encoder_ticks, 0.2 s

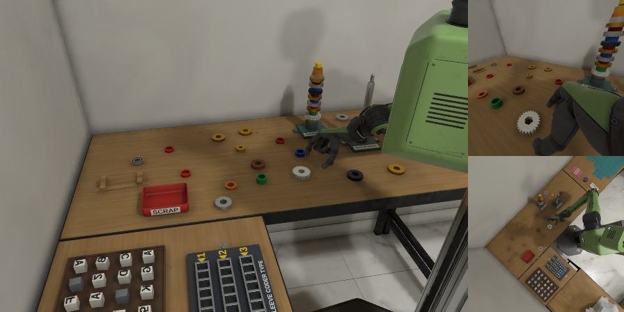R joints -45 48 131 -37 96, 326 -255 47, 30 49 -82, 82 -57 -3, 45, tips 15 6 122, 15 88 123, 6 44 74, -10 40 66. Torso joints 688. Base. Camera 94 696 704, 40 -72 -56, -88 -47 -2
1538,2592,3539,1622,3142,45,15,6,122,15,88,123,6,44,74,-10,40,66,688,0,0,2048

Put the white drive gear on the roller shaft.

1566,2521,3545,1583,3082,45,14,5,122,15,88,123,6,44,74,-10,40,66,688,0,0,2048
